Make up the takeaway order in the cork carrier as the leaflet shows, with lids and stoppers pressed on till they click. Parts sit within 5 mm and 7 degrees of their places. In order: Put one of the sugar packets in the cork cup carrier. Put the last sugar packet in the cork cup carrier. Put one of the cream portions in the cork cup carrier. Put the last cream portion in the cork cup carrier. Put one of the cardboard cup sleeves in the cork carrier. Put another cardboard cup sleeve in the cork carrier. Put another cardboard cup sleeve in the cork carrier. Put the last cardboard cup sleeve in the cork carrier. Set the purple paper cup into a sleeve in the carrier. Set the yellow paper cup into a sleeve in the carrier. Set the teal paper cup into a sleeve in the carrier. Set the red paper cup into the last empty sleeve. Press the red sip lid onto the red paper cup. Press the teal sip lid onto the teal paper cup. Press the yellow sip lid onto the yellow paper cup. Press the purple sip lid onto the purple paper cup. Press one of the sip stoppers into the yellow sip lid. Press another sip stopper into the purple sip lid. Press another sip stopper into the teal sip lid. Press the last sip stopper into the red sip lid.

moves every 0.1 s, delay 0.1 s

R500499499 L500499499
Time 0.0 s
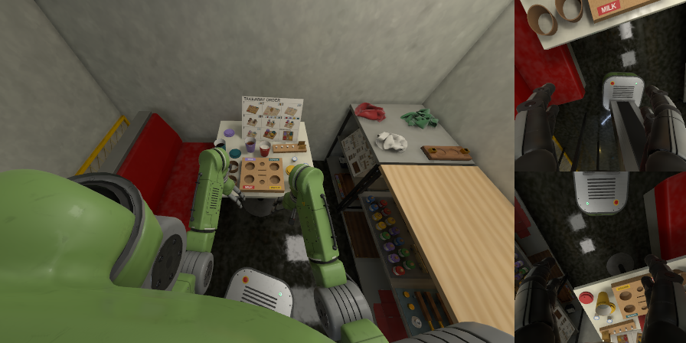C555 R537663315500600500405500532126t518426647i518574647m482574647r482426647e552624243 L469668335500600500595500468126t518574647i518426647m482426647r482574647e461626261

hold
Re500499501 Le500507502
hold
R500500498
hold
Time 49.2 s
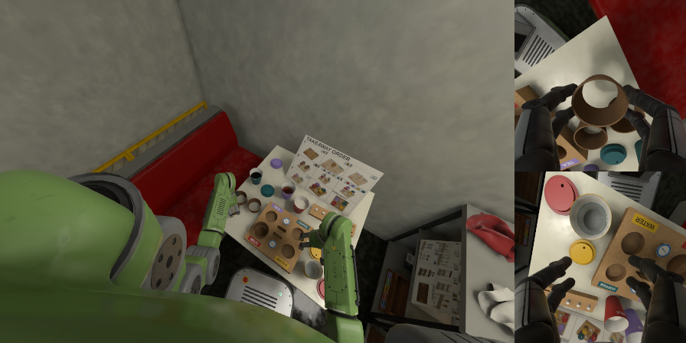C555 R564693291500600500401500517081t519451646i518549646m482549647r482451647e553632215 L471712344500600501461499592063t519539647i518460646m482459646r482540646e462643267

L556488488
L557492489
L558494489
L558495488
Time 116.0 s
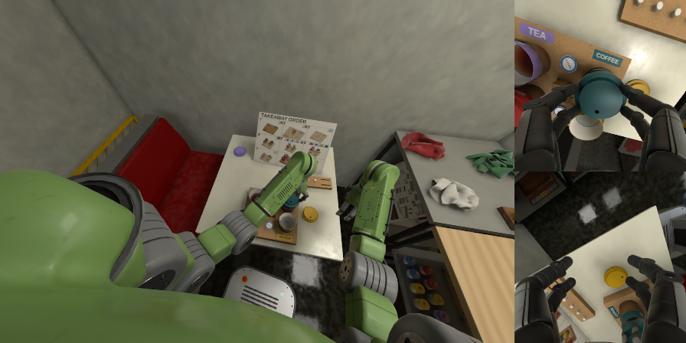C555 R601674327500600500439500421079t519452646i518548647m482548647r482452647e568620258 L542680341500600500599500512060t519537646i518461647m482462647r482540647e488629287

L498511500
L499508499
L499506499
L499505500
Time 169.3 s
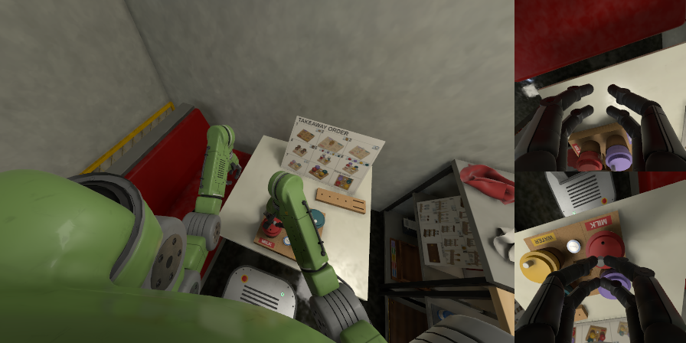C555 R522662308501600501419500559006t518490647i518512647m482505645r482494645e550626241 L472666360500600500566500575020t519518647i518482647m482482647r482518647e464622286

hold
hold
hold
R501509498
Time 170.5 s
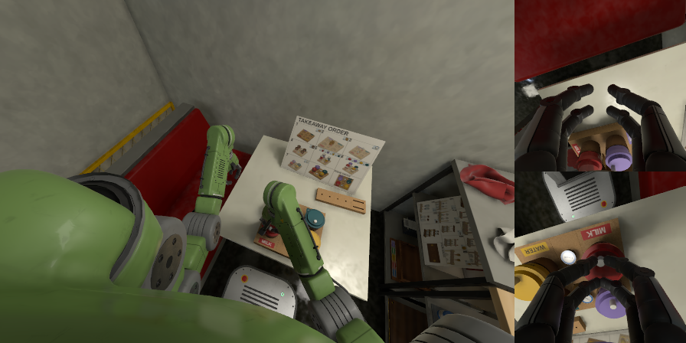C555 R520671306500600500419500559006t518490647i518512647m482505645r482494645e550631239 L472666360500600500566500575020t519518647i518482647m482482647r482518647e464622286

hold
hold
R500502499
R500504499
R500505499
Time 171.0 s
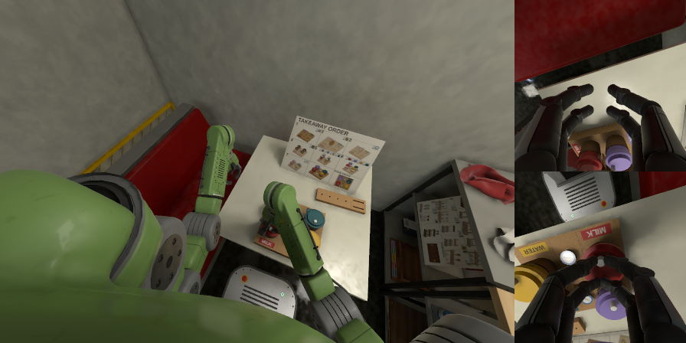C555 R520672306500600500419500559006t518490647i518512647m482505645r482494645e550632239 L472666360500600500566500575020t519518647i518482647m482482647r482518647e464622286

R500504499
hold
hold
Rt500511495i500482493m500487494r500513494
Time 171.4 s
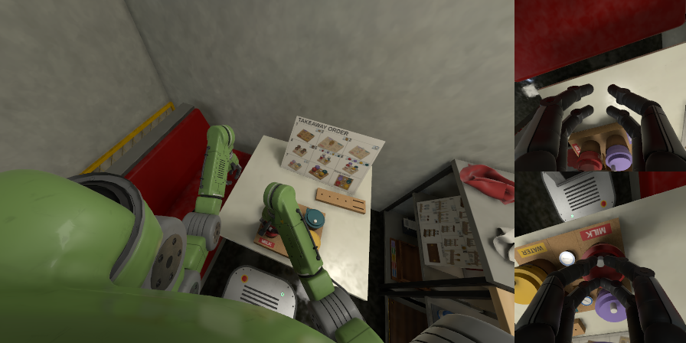C555 R520673307500600500419500559006t518490647i518512647m482505645r482494645e550632239 L472666360500600500566500575020t519518647i518482647m482482647r482518647e464623286

R501500499t500504498i500494498m500496498r500504498
Rt500499500i500501500m500501500r500499500
Rt500499500i500501500m500501500r500499500
R500499499t500498500i500502500m500502500r500498500
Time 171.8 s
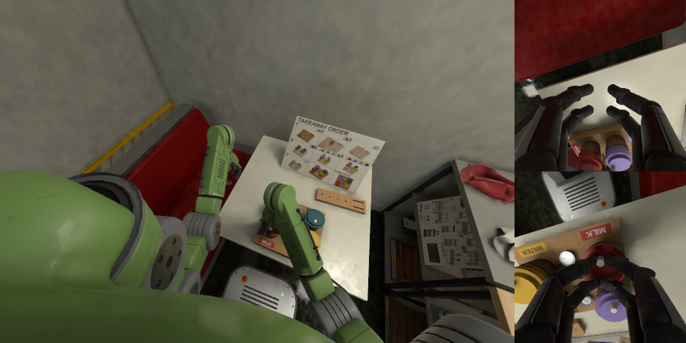C555 R520673307500600500419500559009t518488647i518513647m482506646r482493646e550632239 L472666360500600500566500575020t519518647i518482647m482482647r482518647e464622286

R501495498t500498500i500502500m500502500r500498500
R504486498t500495500i500505500m500507500r500494500
R509478497t500498499i500501499m500505500r500496500
R519477496t500494499i500505499m500510500r500491500
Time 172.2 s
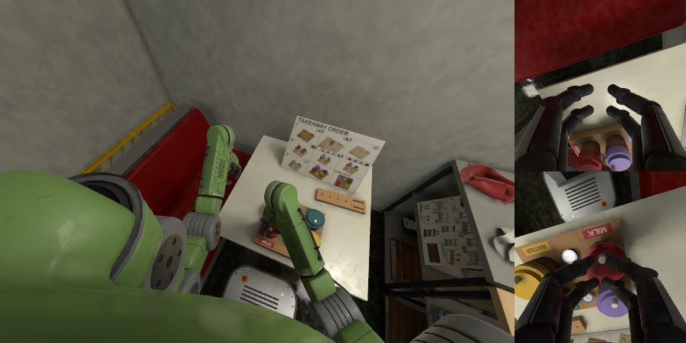C555 R521669306500600500419500558016t518485647i518517647m482510646r482489646e550631239 L472666360500600500566500575020t519518647i518482647m482482647r482518647e464622285

R529481494t500490500i500510500m500513501r500487501
R534485493t500485500i500515500m500517501r500483501
R535488493t500483500i500518500m500519501r500481501
R534490493t500483500i500519500m500520500r500480500
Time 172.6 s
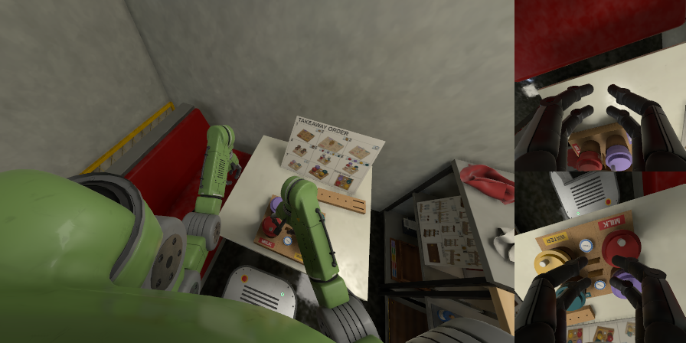C555 R532662304500600500419499558039t518472647i518527647m482525647r482475647e553626235 L472666360500600500566500575020t519518647i518482647m482482647r482518647e464622286

R534491494t500485500i500516500m500518500r500482500
R534491494
R534491493
R534491493
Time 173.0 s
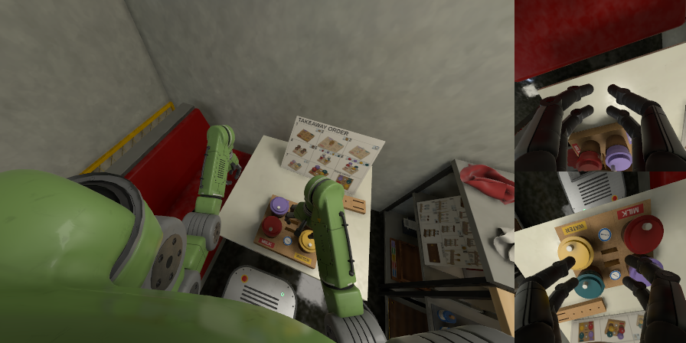C555 R547658302499600500419499558073t518456647i518545647m482544647r482456647e554622230 L472666360500600500566500575020t519518647i518482647m482482647r482518647e464622286

R533491494
R528492494
R521494495e500487496 Le500501500
R512497497
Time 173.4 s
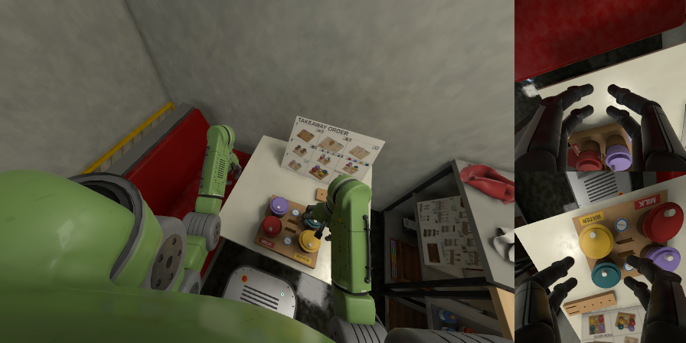C555 R560655300499600500419499558075t518455647i518546647m482545647r482455647e555619228 L472666360500600500566500575020t519518647i518482647m482482647r482518647e464623286

hold
hold
hold
hold
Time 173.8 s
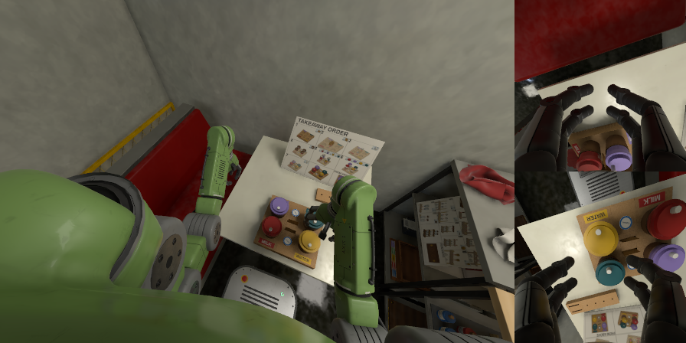C555 R562655300500600500419500559075t518455647i518546647m482545647r482455647e555617227 L472667360500600500566500575020t519518647i518482647m482482647r482518647e464624286

hold
hold
hold
hold
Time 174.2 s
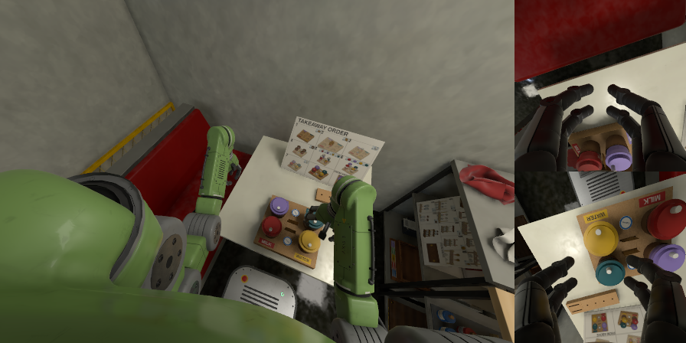C555 R562655300500600500419500559075t518455647i518546647m482545647r482455647e555617227 L472666360500600500566500575020t519518647i518482647m482482647r482518647e464624286

hold
hold
hold
hold
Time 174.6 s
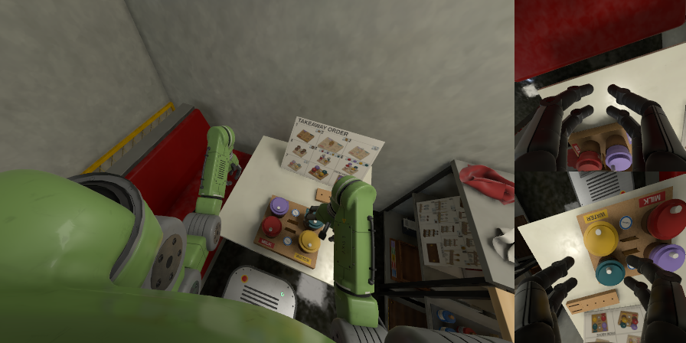C555 R562655300500600500419500559075t518455647i518546647m482545647r482455647e555617227 L472666360500600500566500575020t519518647i518482647m482482647r482518647e464624286

done
